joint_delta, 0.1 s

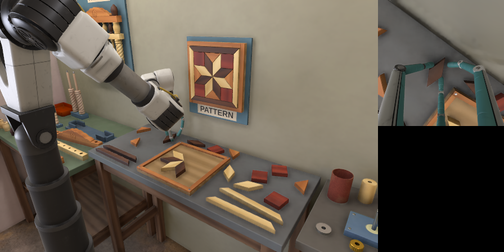R joints 42 11 -61 83 36 -93 142, 585 0 16, 10 0 -100, 8 -100 1, 42, tips 0 -28 199, 23 13 199, -24 15 199. Torso joints 495. Base. Camera -253 -787 563, 71 58 -40, 62 -78 -4

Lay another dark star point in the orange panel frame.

R501500501502501497501478t500507498i492495497m508494497 B500500500
